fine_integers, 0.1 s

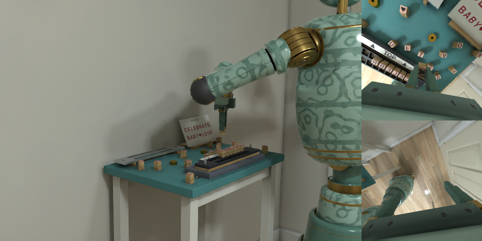R 339 -457 342, 0 0 -100, 0 -100 0, 110. L 431 187 118, 1 0 -100, 54 -84 0, 17. Base. Camera -804 1380 438, 77 -61 -17, -62 -78 1
33917,-45749,34223,31406,63,12,11000,43112,18668,11848,30129,8813,150,1687,0,0,0

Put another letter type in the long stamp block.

33898,-45773,34211,31394,64,20,11000,39729,22534,11809,28117,14052,-41,0,1,-1,-1
